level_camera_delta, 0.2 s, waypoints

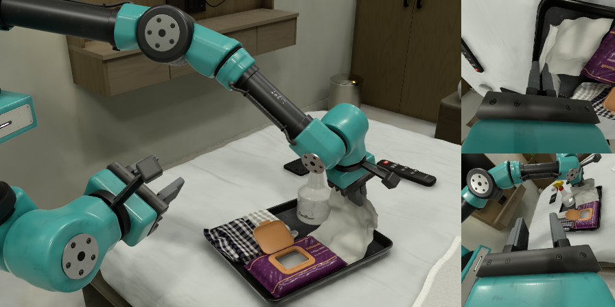R -107 334 607, 51 0 86, 75 50 -44, 40. L 267 558 920, 28 94 18, -83 34 -45, 2. Camera 1170, -1 44 90, 100 2 0

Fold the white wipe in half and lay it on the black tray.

R500501500500499499499 L504496502500500499498
